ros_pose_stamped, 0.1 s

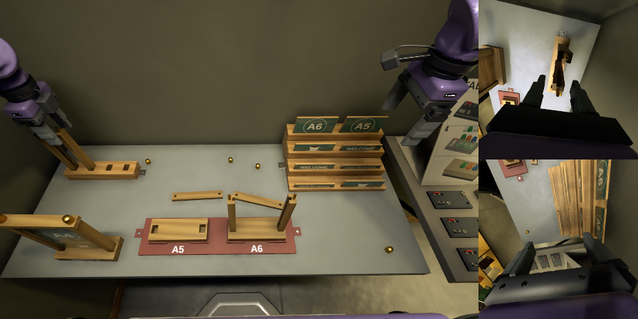R 468 -346 302, 0 0 -100, 100 0 0, 94. L 542 460 202, 0 0 -100, 100 0 0, 50. Head -1 54. Camera 123 -1 656, 58 -1 -81, -2 -100 0
right_pose: {position: {x: 0.4684, y: -0.3458, z: 0.3020}, orientation: {x: 0.709, y: 0.706, z: 0.001, w: 0.001}}
right_gripper: {position: 0.0940}
left_pose: {position: {x: 0.5417, y: 0.4604, z: 0.2022}, orientation: {x: -0.709, y: -0.706, z: 0.000, w: 0.002}}
left_gripper: {position: 0.0496}
head: {pan: -0.016, tilt: 0.951}

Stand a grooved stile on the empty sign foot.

right_pose: {position: {x: 0.4685, y: -0.3461, z: 0.3019}, orientation: {x: 0.709, y: 0.705, z: 0.001, w: 0.001}}
left_pose: {position: {x: 0.5419, y: 0.4595, z: 0.1780}, orientation: {x: -0.709, y: -0.706, z: 0.000, w: 0.002}}
